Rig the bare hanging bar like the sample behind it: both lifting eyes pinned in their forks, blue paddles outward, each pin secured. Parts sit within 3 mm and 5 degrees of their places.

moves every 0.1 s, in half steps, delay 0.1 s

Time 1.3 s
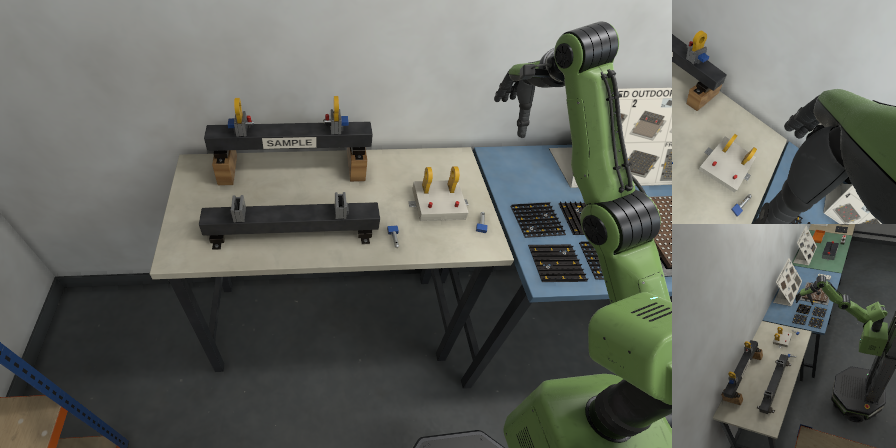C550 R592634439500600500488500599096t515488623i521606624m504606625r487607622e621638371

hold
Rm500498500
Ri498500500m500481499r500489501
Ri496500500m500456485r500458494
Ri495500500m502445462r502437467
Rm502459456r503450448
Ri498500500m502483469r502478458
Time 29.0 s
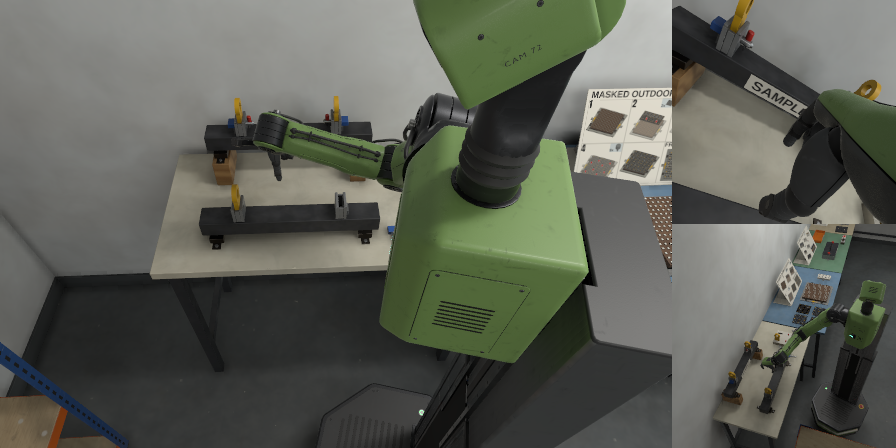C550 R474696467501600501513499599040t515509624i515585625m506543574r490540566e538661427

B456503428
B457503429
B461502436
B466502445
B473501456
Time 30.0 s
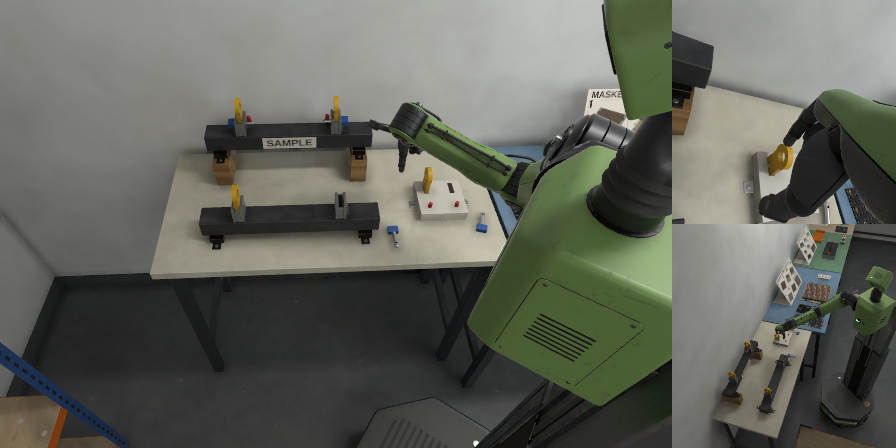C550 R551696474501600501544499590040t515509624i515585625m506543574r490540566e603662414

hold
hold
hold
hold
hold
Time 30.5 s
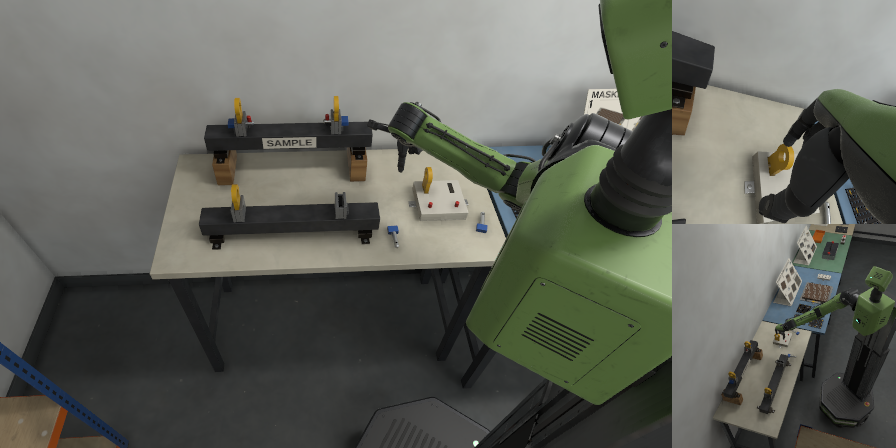C550 R551696474501600500544499590040t515509624i515585625m506543574r490540566e602662414

hold
hold
R510512497501490498500t500504500i500495500
R517524493503480495500
R524536489504472493500t500504500i500495500
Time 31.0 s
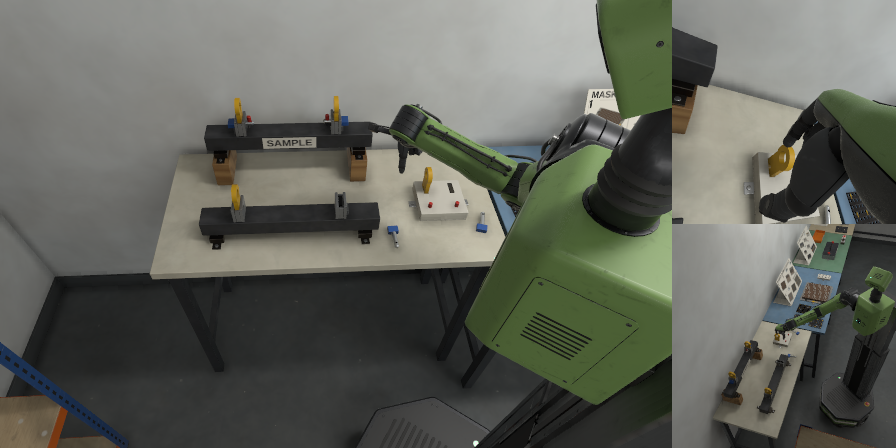C550 R552698474503600501540498592037t515510624i515582625m506543574r490540566e604662413

R527540486504466491500t500504500i500496500
R531542485504464491500
R530540483504464493500t500503500i500498500
R530540483504464493500t501506499i501493499m500500499
R533540484504464491500t500502500i500499500m500501500
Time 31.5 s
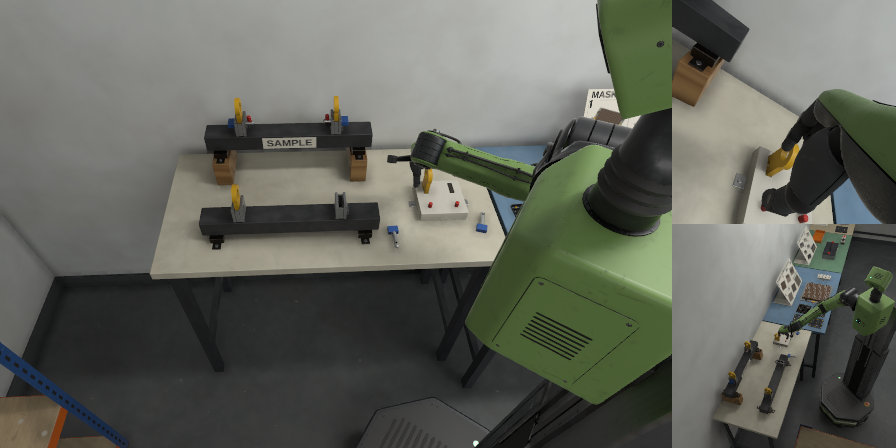C550 R560708470509599507509492599030t515516624i515577625m506543574r490540566e618660408

R535538484504464491500
R535536484502462493500
R535534486502462491500t500499500
R537532485502464491500m500499500
R539530485500464492500
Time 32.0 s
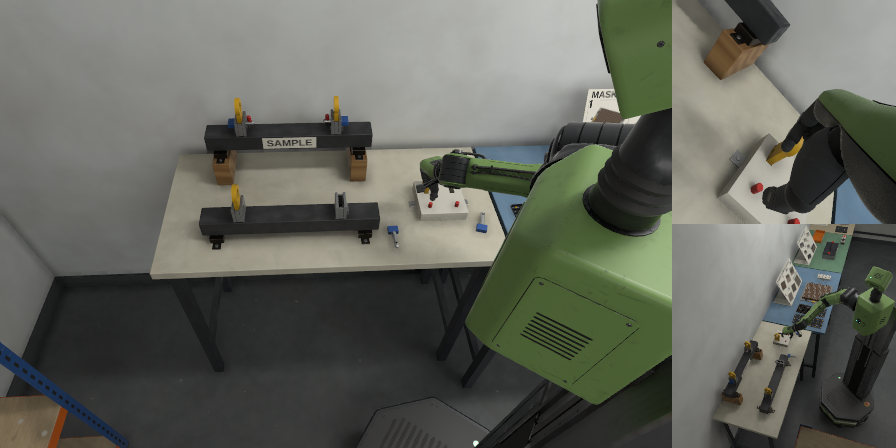C550 R569718467514598514474490596028t515517624i515576625m506544574r490540566e633653406

R539530485500464492500
R539528485498464492500
R541526484498464492500
R541524482498462492500
R541524482498462492500
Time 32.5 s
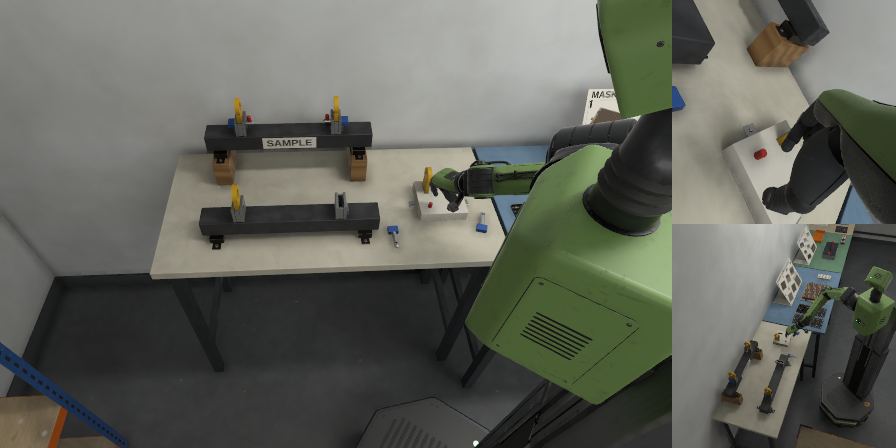C550 R580725463516597518443494582028t515517624i515576625m506543574r490540566e643643406

R543522481496464493500
R545522483496464493500
R545522483498464492500
R546520485498464492500
R551520487500464492500
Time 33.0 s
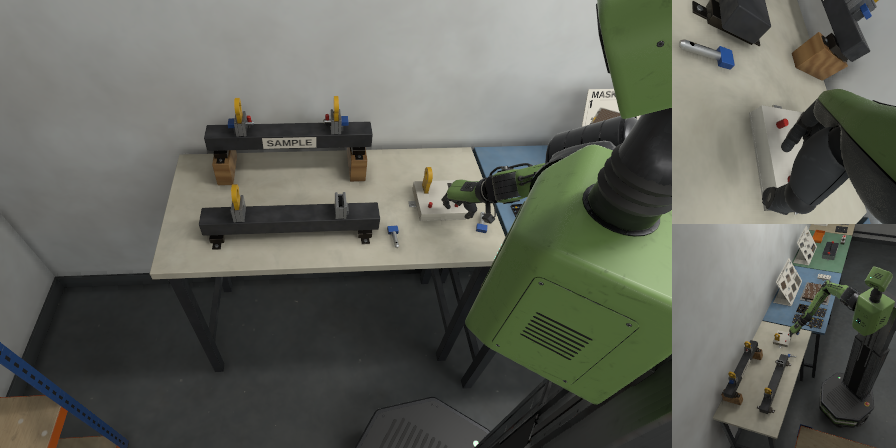C550 R592732459517596521418501558028t515517624i515576625m506543574r490540566e649634408

R554518491500462492500
R557516494502462493500
R557514496505464494500
R551512496505470494500
R539506497503478497500
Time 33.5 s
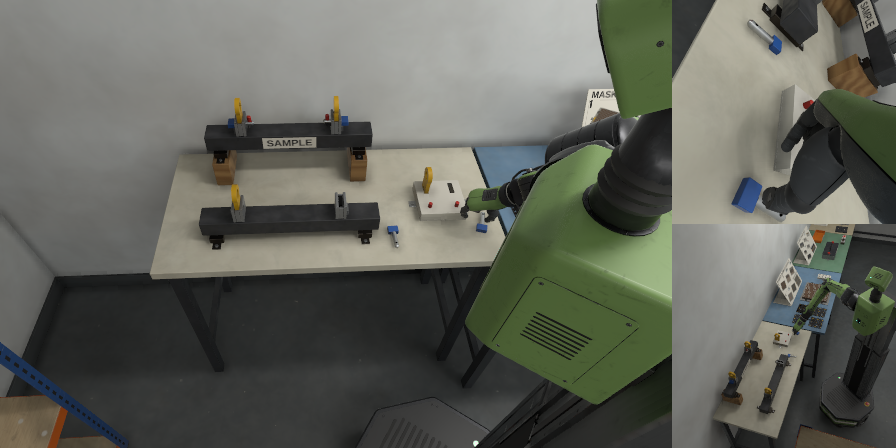C550 R606736457514595529404506527028t515517624i515576625m506543574r490540566e652629408

R520502498
R506500500
R500500500500500500500
hold
R499502498t500501500i500499500
R505512494502502501500
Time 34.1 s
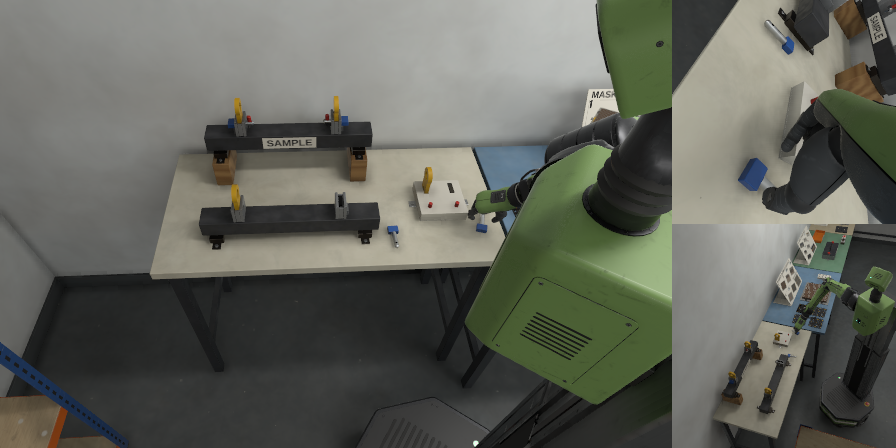C550 R610737457513594531402506520028t515517624i515576625m506543574r490540566e652629408

R510524493505502503500
R508534493507502504500
R503536495510504505500
R499530498507504504500
R499518498505502503500
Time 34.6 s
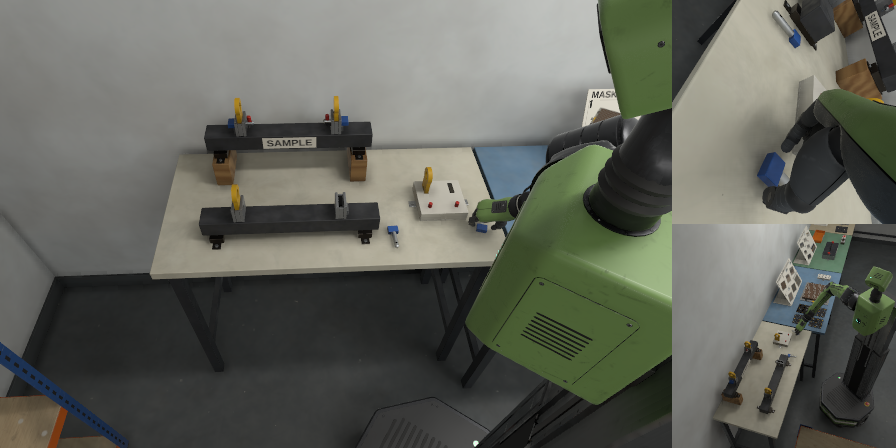C550 R611744456510593536403502523027t515517624i515576625m506543574r490540566e652637401

R500508500
hold
R500500500
hold
Rt500504500i500496500
Rt500505500i500495500
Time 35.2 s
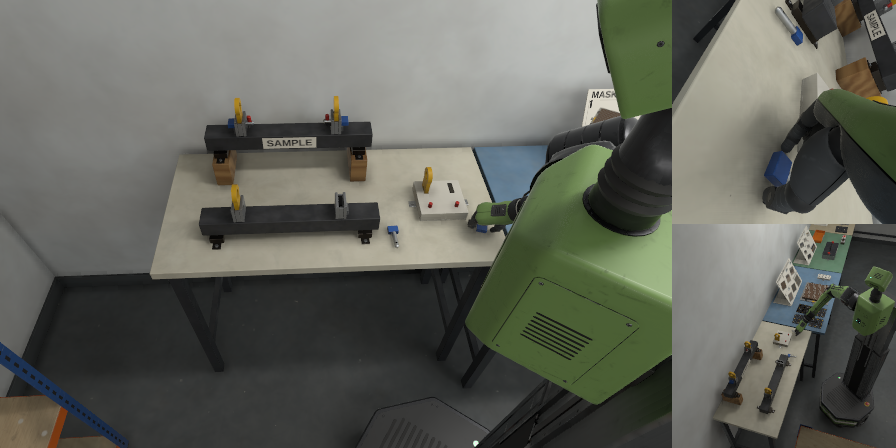C550 R611746456510592537403501523027t515517624i515576625m506543574r490540566e651641398

Ri500495500
Rt500504500i500495500
Rt500504500i500495500
Rt500504500i500494500
Rt500504500i500494500
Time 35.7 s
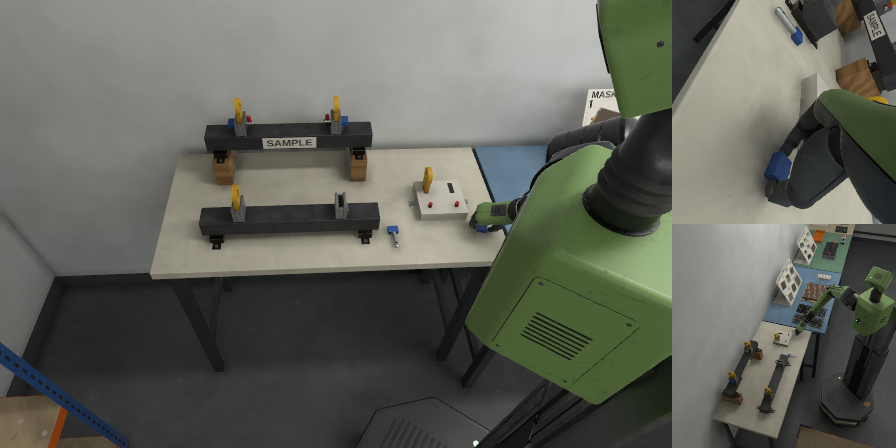C550 R611746456510592537403501523017t515524624i515569626m506543574r490540566e651641398

Rt500504500i500499500
Rt501510498i502488497m500500499r500500499
Rt502521493i504477492m500500497r500500497
Rt503530489i505469487
Rt502526491i504472489m500500497r500500497
Rt502528489i504470487m500500497r500500497
Rt502521493i503477492m500500497
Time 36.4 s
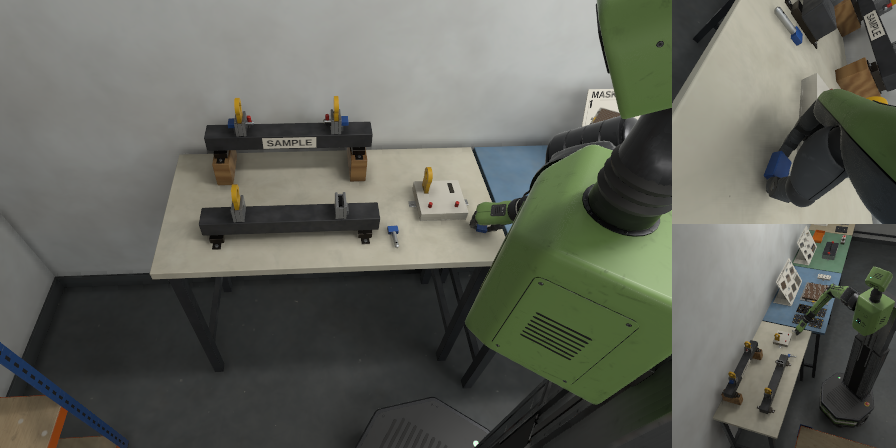C550 R611746456509592537403501523012t515527624i516566625m506543571r490540563e651641398

Rt502523492i502476491m500500497r500500497
R499496498t503527490i503472488m500500497
R499478502495500497500t503526491i504473489m500500497r500501497
R493460504490504495500t502517495i501481494m500500497r500501497
R483460505487516491500t504518494i500480493m500500497
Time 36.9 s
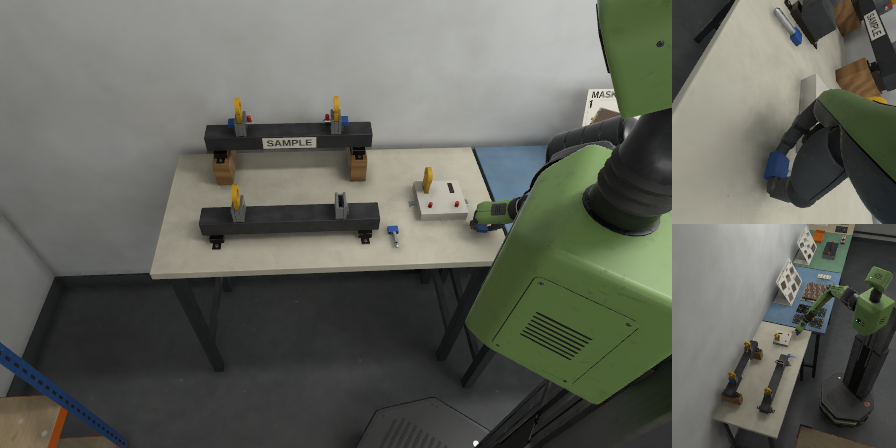C550 R611744456510593536403502523012t514527624i518566626m506543566r490541558e652639400

R474468503489528491500t502513497i502487497m500501498r500501499
R472472504493534492500t502516496i503484495r500502499
R472474504496536495500t501519494i503481493m500502499
R471474506501538496500t501523493i503477492
R471474508505538496500t502526491i504475490
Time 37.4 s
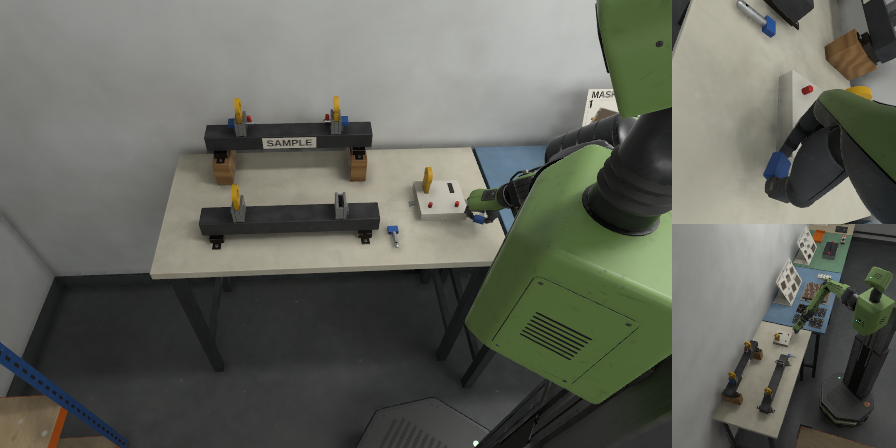C550 R606736457524594524412511546014t516526624i515566625m506544563r490543556e652629408

R470472511508536498500t502528490i505473489
R470472513508536500500t502530489i505471488
R471472515510536499500
R469470515511536501500t502529489
R468470518511536501500
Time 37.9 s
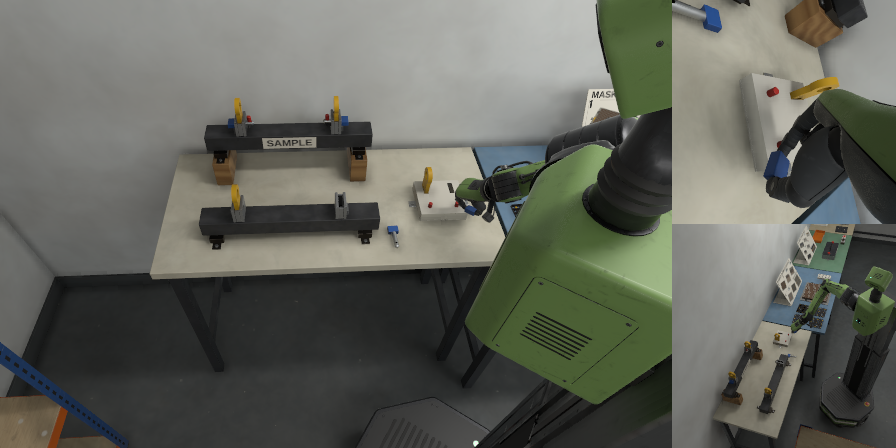C550 R599728460533592519433509573013t515527624i519565626m506545562r490543555e649631410

R466470518511536501500
R462468519511536503500t507528489
R461464517509536504500
R463462517507536504500t508528489
R463460517508536506500
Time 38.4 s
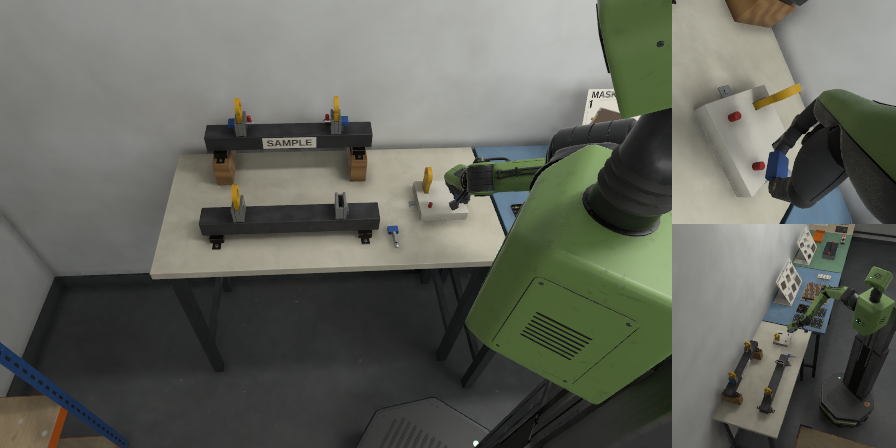C550 R590720464536592516461500592013t514528624i520566626m506545562r490543555e643642408

R463456517508536506500
R466452518506536505500t507529489i500470487
R470450519506536505500
R473448520506538505500
R478444523505538503500
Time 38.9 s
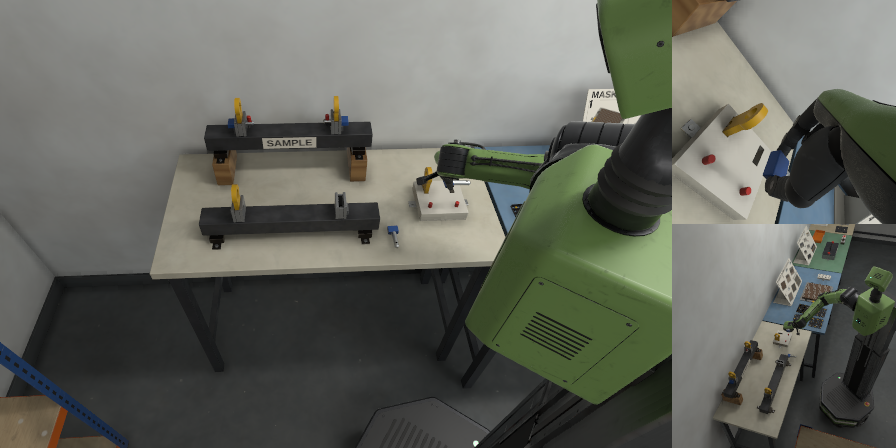C550 R579707469536593509498492600013t519527624i517565625m506545562r490543555e629652411

R481442526505536503500i503472488
R485442527505536503500
R488442524502536501500
R491448519501532502500t502529489i499470487
R496460514500524500500
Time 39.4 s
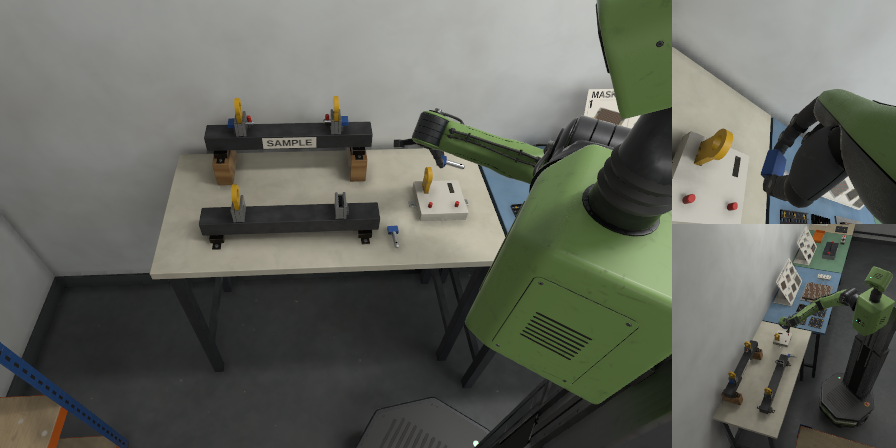C550 R575694475535594500529489595013t518527624i523565626m506545562r490543555e617654416

R500478506500512500500
Ri505472488
R502498499
hold
B500500501
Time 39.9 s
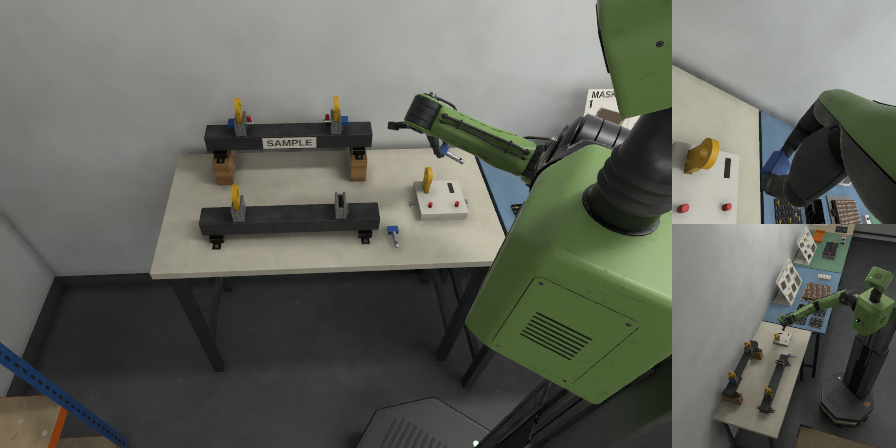C550 R574689476534594497539489591013t520527624i515565625m506545562r490543555e613654419

Rt499529489 B504500507
B511500518
B520501531
R492500502 B528501544
R490500503 B535502555
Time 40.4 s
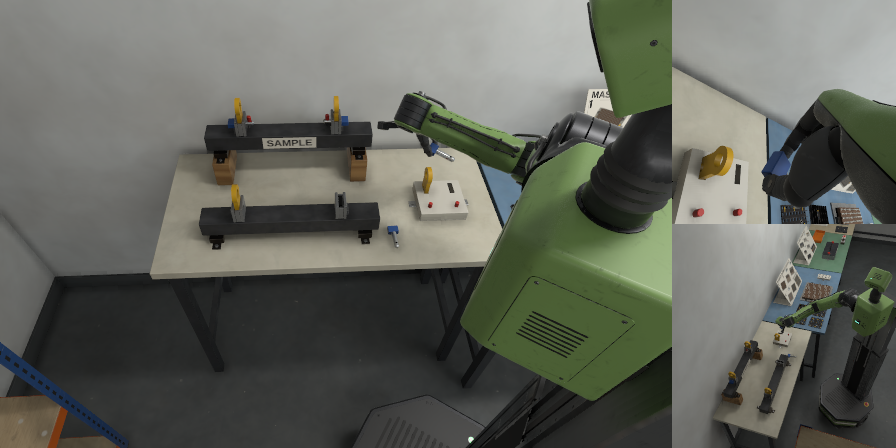C550 R564689478534594499535489593013t519527624i515565625m506545562r490543555e604654423

B540502564
Rt498529489 B545503571
R499498496 B548503575
B549504578
B550504578
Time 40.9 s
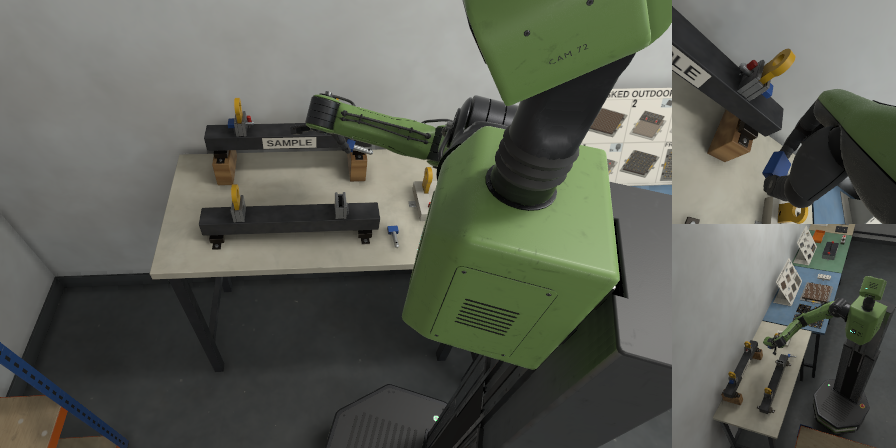C550 R506689479533594506512489599013t517527624i515565625m506545562r490543555e559654435

B549504576
B546503570
B542503565
B537502556
B530502547
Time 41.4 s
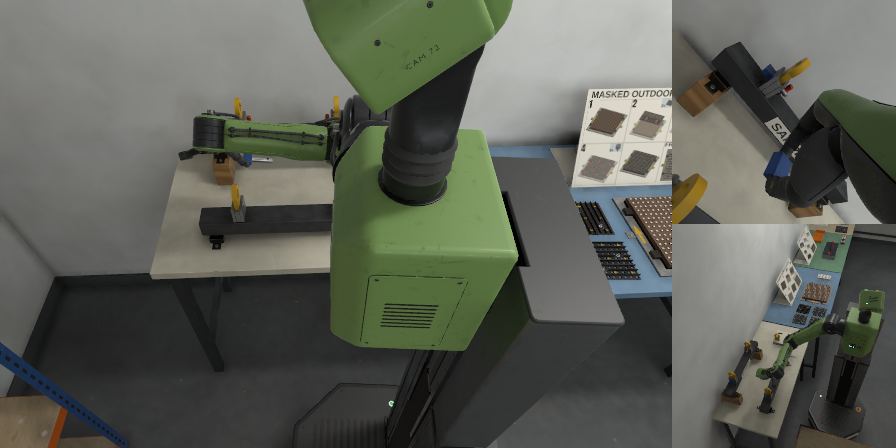C550 R441689463531594515484489598013t516527624i515565625m506545562r490543555e505654435

B523501535
R504498501 B515501522
B507501509
R507498502
hold
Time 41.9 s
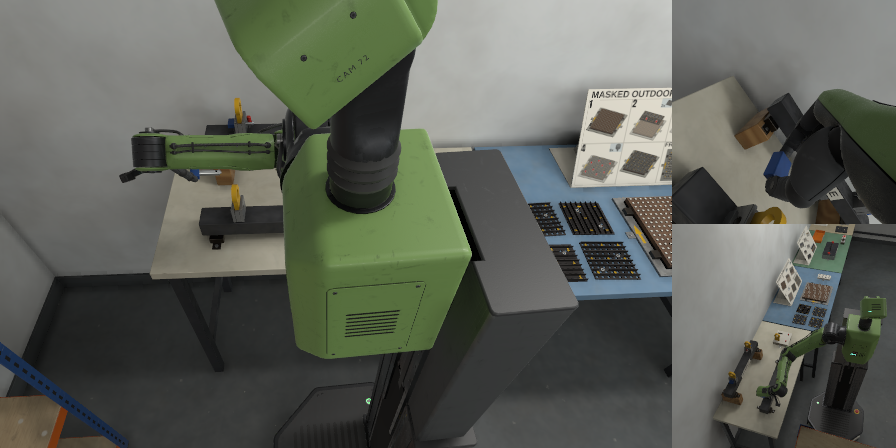C550 R415689451529594519473489596013t516527624i515565625m506545562r490543555e482654430

hold
hold
hold
hold
hold
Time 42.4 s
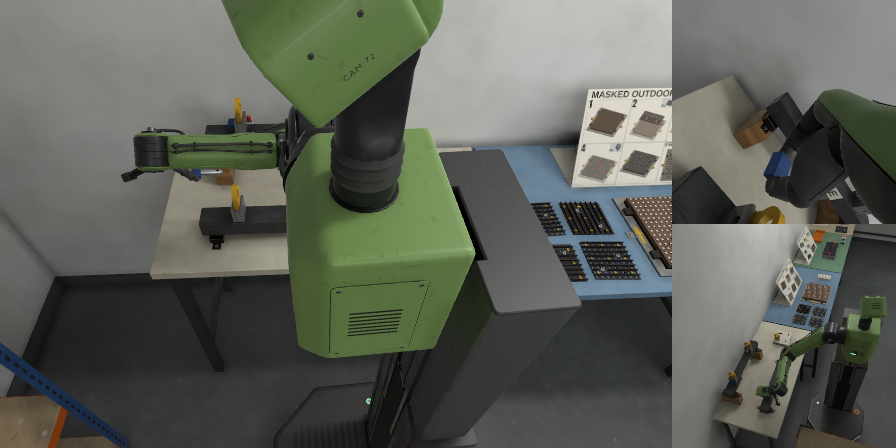C550 R416689451529594519473489596013t516527624i515565625m506545562r490543555e482654430

B500500500
R500508500e500508500
R499524498e500524500
R499534498e500536500
R500532500e498536501
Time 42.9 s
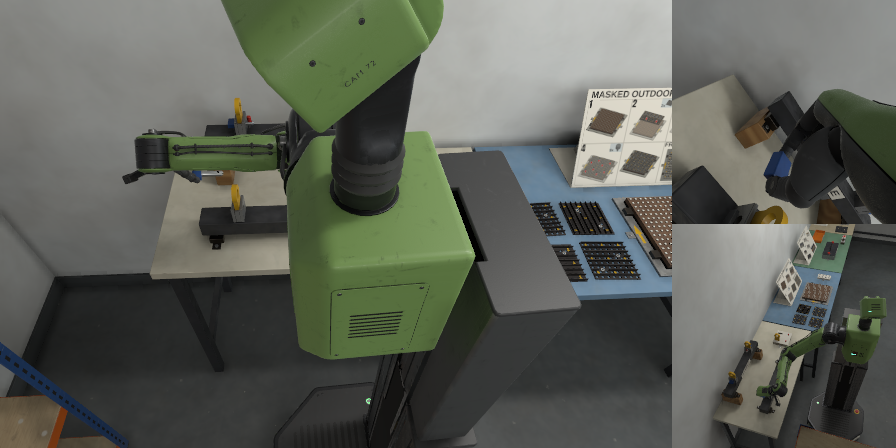C550 R416691451529594519473489596013t516527624i515566625m506545562r490543555e483656430

R500518500t500529489i505471487e498522501
hold
hold
hold
Rt506528490i502471488
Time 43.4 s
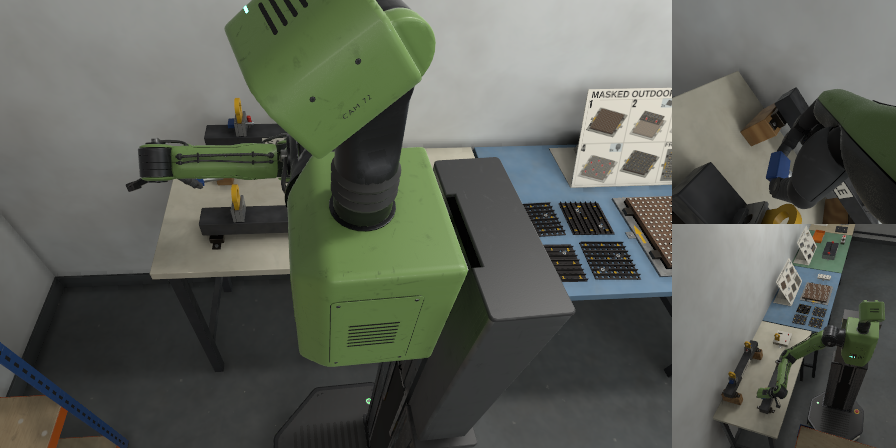C550 R416696451529594519473489596013t511528623i518565625m506545562r490543555e482660430

hold
R500494500
R500480500t508528490e500482500
R500466500e500466500
R502464499t509528489e502462499
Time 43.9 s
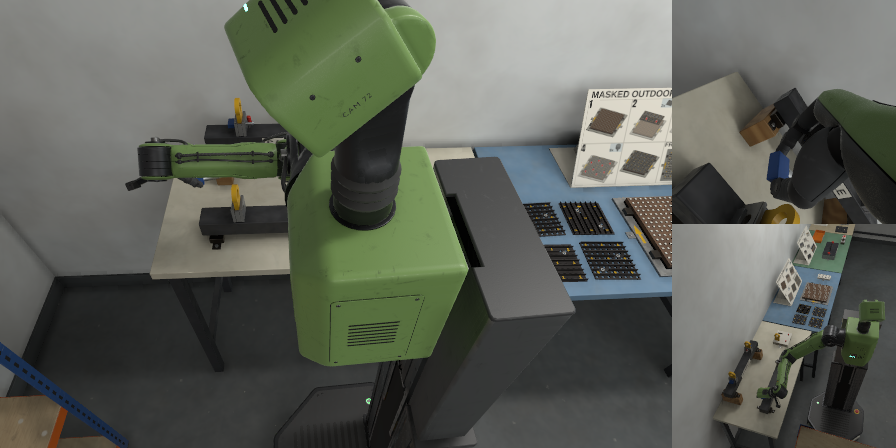C550 R416694451529594519473489596013t511528623i519565625m506545562r490543555e482659430

R502476499e502478499
hold
hold
hold
R499498498
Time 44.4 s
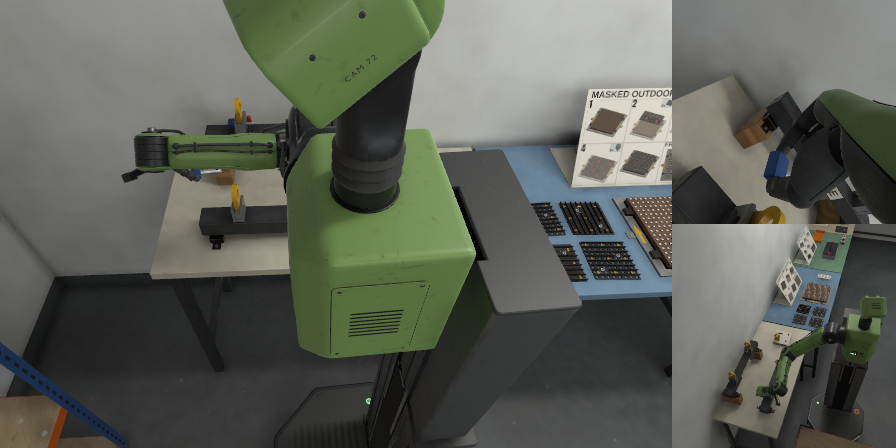C550 R416689451529594519473489596013t516527624i519566626m506545562r490543555e482654430

hold
Rt506529489 B502500499
B511500495
B523500490
B536499483
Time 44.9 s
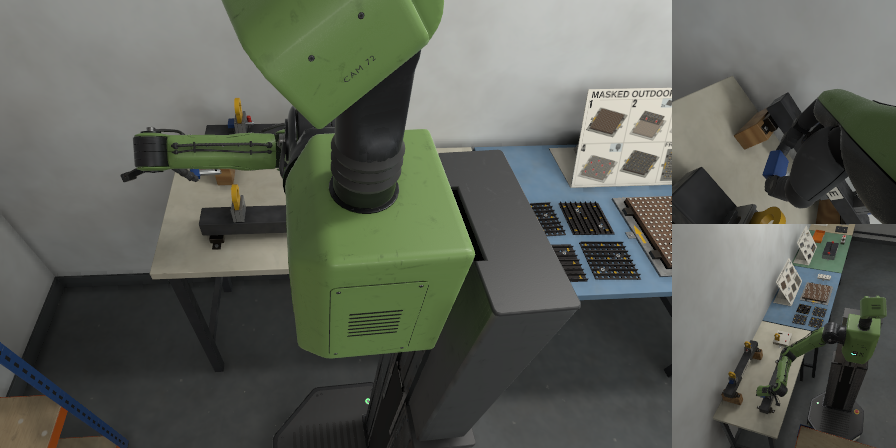C550 R416689451528594519473489596013t518527624i519566626m506545562r490543555e481654430

B547499477
R496502501 B556499475
B561498473
B564498471
B564498473
